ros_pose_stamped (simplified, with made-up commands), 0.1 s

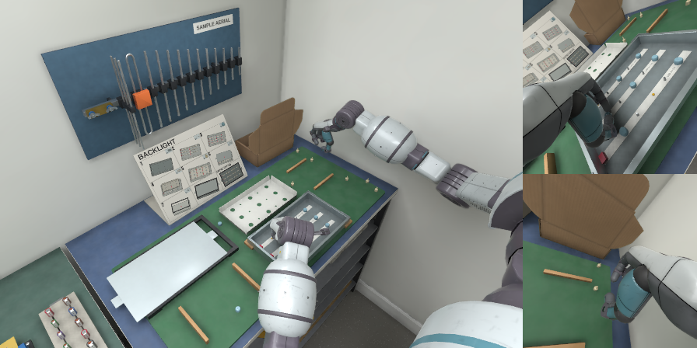R 771 -560 950, 0 0 -100, 94 -34 0, 16, tips 24 33 133, 26 83 135, 9 54 93. L 573 -92 866, 0 -1 -100, -90 43 0, 1, tips 24 -41 133, 27 -71 135, 9 -55 79. Base. Camera 162 448 1783, 52 -54 -65, -71 -70 1
right_pose: {position: {x: 0.7707, y: -0.5597, z: 0.9502}, orientation: {x: -0.817, y: -0.576, z: 0.002, w: 0.002}}
right_gripper: {position: 0.0156}
right_thumb: {thumb_x: 0.0240, thumb_y: 0.0326, thumb_z: 0.1330}
right_index: {index_x: 0.0257, index_y: 0.0833, index_z: 0.1348}
right_middle: {middle_x: 0.0087, middle_y: 0.0540, middle_z: 0.0929}
left_pose: {position: {x: 0.5734, y: -0.0916, z: 0.8656}, orientation: {x: 0.535, y: -0.845, z: 0.002, w: 0.003}}
left_gripper: {position: 0.0014}
left_thumb: {thumb_x: 0.0236, thumb_y: -0.0414, thumb_z: 0.1330}
left_index: {index_x: 0.0270, index_y: -0.0714, index_z: 0.1352}
left_middle: {middle_x: 0.0087, middle_y: -0.0550, middle_z: 0.0795}
base: {forward: 0.0000, left: 0.0000, turn_left: 0.000}

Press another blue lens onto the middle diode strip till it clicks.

right_pose: {position: {x: 0.7708, y: -0.5595, z: 0.9502}, orientation: {x: -0.817, y: -0.576, z: 0.002, w: 0.002}}
right_gripper: {position: 0.0162}
right_thumb: {thumb_x: 0.0239, thumb_y: 0.0325, thumb_z: 0.1331}
right_index: {index_x: 0.0257, index_y: 0.0830, index_z: 0.1347}
right_middle: {middle_x: 0.0079, middle_y: 0.0540, middle_z: 0.0930}
left_pose: {position: {x: 0.5734, y: -0.0916, z: 0.8646}, orientation: {x: 0.535, y: -0.845, z: 0.003, w: 0.003}}
left_gripper: {position: 0.0000}
left_thumb: {thumb_x: 0.0266, thumb_y: -0.0524, thumb_z: 0.1280}
left_index: {index_x: 0.0290, index_y: -0.0614, index_z: 0.1303}
left_middle: {middle_x: 0.0087, middle_y: -0.0560, middle_z: 0.0795}
base: {forward: 0.0000, left: -0.0001, turn_left: 0.000}
